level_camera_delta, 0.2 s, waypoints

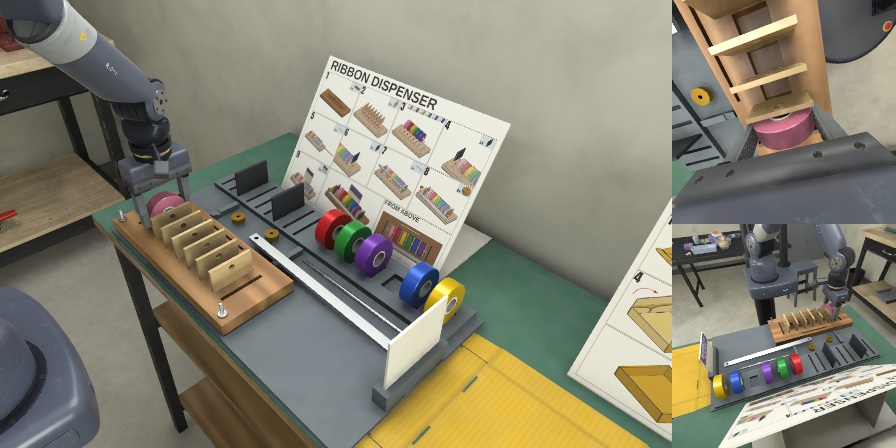R -311 570 767, -1 100 0, -72 -1 -69, 73. Base. Camera 637, 1 61 79, 100 -1 0

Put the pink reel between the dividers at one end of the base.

R500501500501500501510 B500500500
